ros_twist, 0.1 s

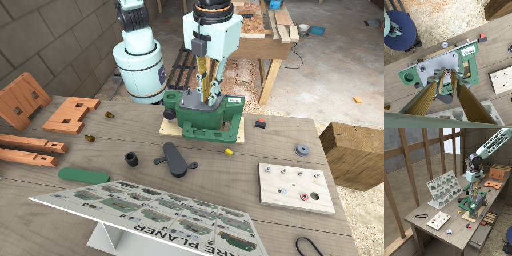R 498 -553 182, 0 0 -100, 87 -50 -1, 19. Camera 535 -1018 582, -13 62 -77, 99 16 -4

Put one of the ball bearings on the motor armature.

twist: {linear: {x: 0.000, y: -0.006, z: -0.005}, angular: {x: 0.00, y: 0.00, z: 0.00}}
gripper: {position: 0.000}
